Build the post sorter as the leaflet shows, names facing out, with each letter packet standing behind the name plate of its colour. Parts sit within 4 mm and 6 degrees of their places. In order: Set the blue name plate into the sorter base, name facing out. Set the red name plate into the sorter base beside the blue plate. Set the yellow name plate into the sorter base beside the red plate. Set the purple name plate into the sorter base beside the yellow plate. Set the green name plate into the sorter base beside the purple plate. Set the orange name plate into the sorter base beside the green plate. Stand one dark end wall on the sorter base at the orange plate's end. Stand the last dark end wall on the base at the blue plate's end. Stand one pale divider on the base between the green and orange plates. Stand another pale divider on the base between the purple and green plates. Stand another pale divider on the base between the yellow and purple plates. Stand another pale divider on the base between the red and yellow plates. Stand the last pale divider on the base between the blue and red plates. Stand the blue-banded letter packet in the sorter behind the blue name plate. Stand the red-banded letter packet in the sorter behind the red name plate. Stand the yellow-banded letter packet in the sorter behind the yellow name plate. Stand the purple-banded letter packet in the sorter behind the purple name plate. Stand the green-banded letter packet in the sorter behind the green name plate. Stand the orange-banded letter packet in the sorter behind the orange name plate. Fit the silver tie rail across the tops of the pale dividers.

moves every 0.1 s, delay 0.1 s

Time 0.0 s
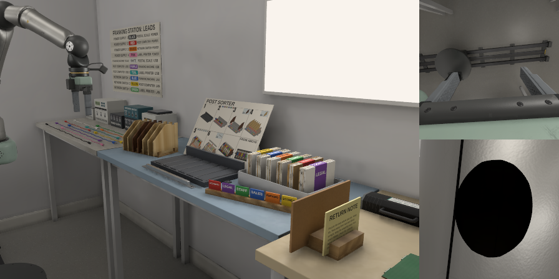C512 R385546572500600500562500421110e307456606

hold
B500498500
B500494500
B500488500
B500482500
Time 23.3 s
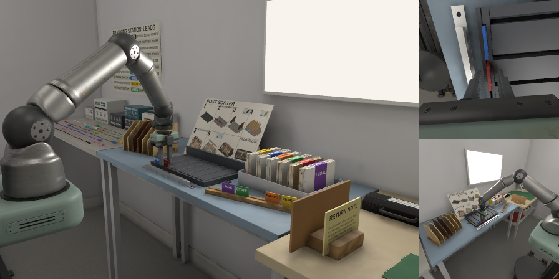C512 R454603606500600500577500563026e432490537

R517480483500498500500
R526487473499498500500
R534494466500497500500
R537499462500497500500
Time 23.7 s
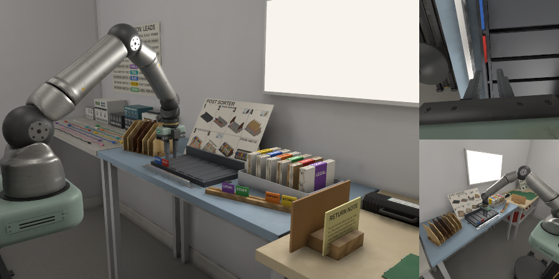C512 R463595597500600500576500565026e435484530

R538500461500497501500
R539500462500497500500
R539500461500497500500
R538500462499497500500
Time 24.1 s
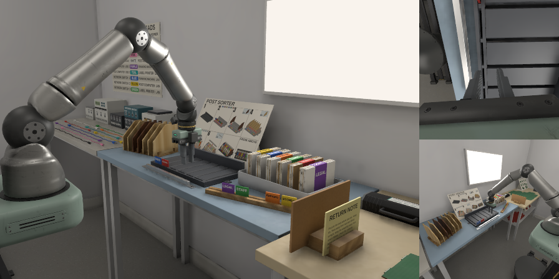C512 R480595580500600500572500569026e443481519

R538500461499497500500
R538501461500497500500
R539501461500497500500
R539500462500497500500
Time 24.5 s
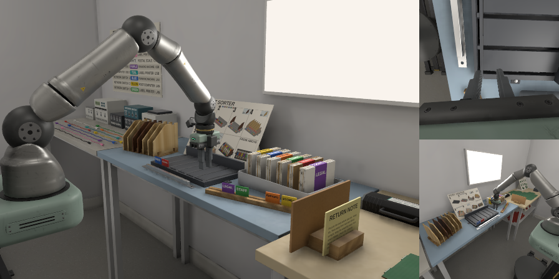C512 R498595562500600500569500572026e451481508

R538499462500497500500
R538500461500497500500
R539500462500497500500
R539500462500497499500
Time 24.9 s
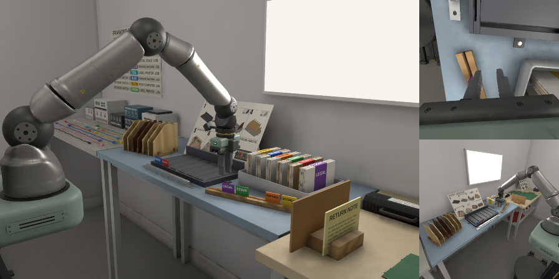C512 R515595545499600500565500576026e458484497

R538500461500497499500
R538501461500497500500
R539500461500498500500
R538500462500498500500
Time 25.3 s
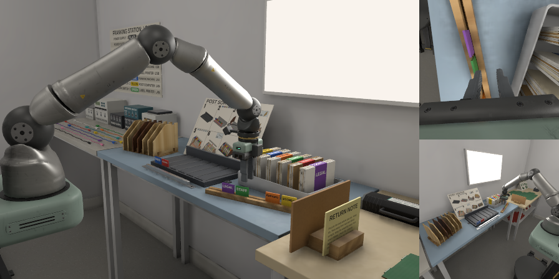C512 R532595527500600500562500579026e465490488

R538500462500497500500
R538501462500497499500
R537500463500497499500
R532500468500497500500
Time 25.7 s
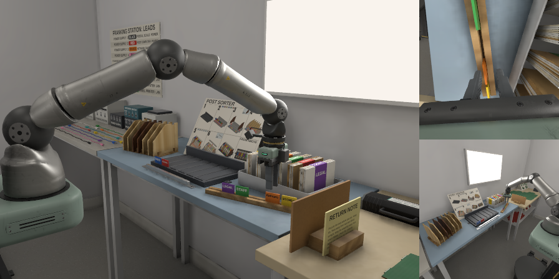C512 R549595510500600500558500581026e472499479

R523501477
R513500487
R506500495
hold
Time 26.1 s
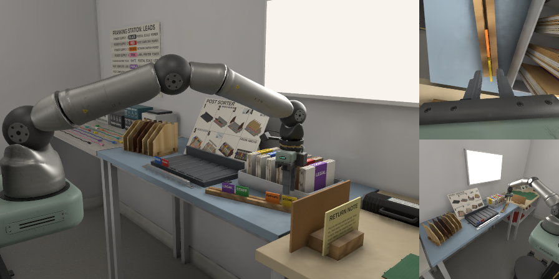C512 R558595501500600501557500583026e476508476

R500500500
hold
hold
R500508501500499500500
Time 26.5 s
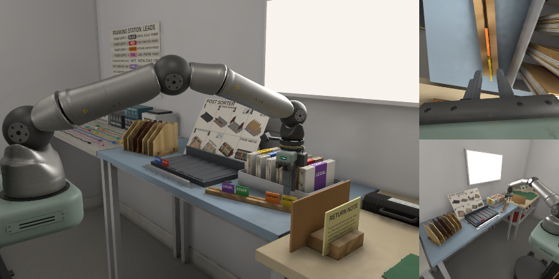C512 R558596501500600500557500582026e476509476

R500517501
R500520501500499500500
R500516501
R500510501
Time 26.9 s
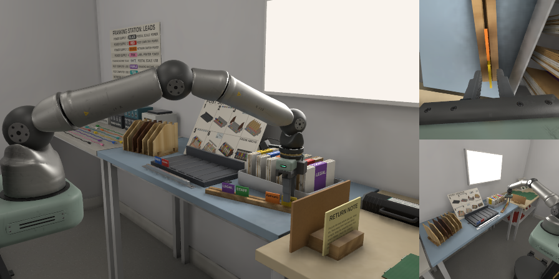C512 R558602502500600500555500583026e477512476

R501505500
R500502500
hold
hold
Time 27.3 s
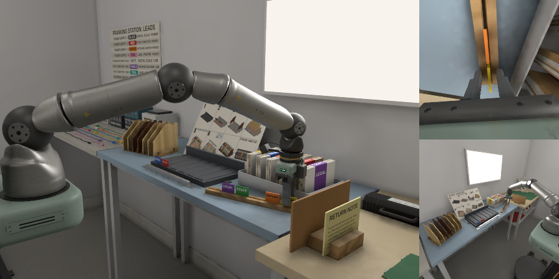C512 R558604502500600500555500583026e478513476

R501500500500500500474
hold
hold
hold
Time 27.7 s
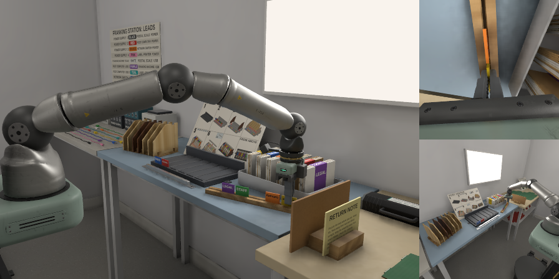C512 R559604502500600500555500583003e478513476

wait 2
R499489500
R499476500
R499464500
R498458502
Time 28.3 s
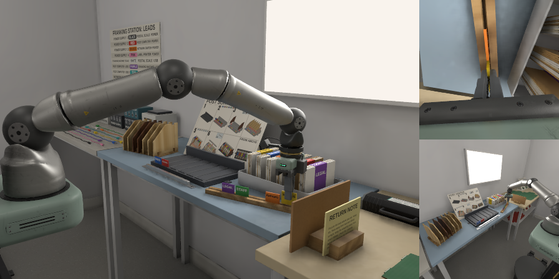C512 R558599502500600500555500583003e477510476

R491464508
R483477516500501500500
R474489527499503500500
R466496534500504500500
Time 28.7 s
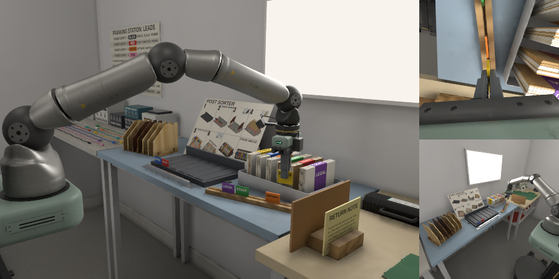C512 R554584506500600500556500583003e472499477

R461500537500503500500
R461500537500503501500
R461500539500504501500
R461500539500504500500
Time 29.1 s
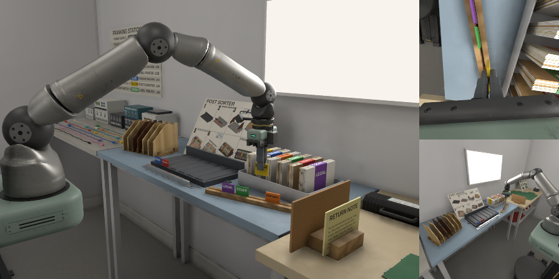C512 R538583522500600500560500580003e465488483

R460500538500503500500
R461500538500503501500
R462500538500503501500
R461500538500504500500
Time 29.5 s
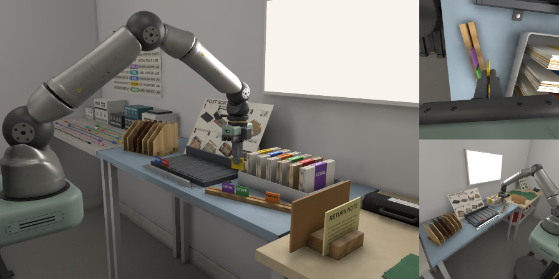C512 R520583539500600500565500576003e457480491

R461499538500504500500
R460500539500503500500
R461500539501503500500
R461500538501503501500
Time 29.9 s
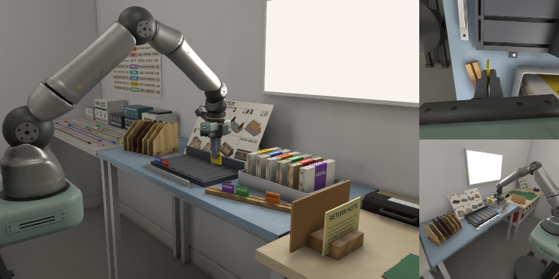C512 R503583556500600500569500573003e450476500

R461500538500503501500
R461500538500504500500
R461500538500504500500
R461501538500503500500
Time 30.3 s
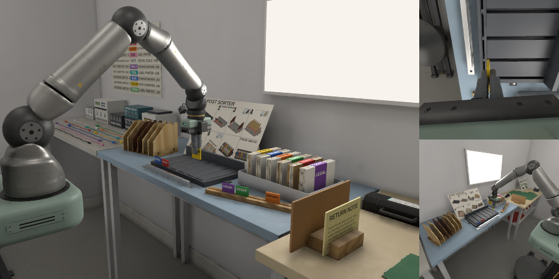C512 R485583573500600500573500569003e443475510

R462505537500503500500
R464511535500503500500
R472523528500503500500
R481532519
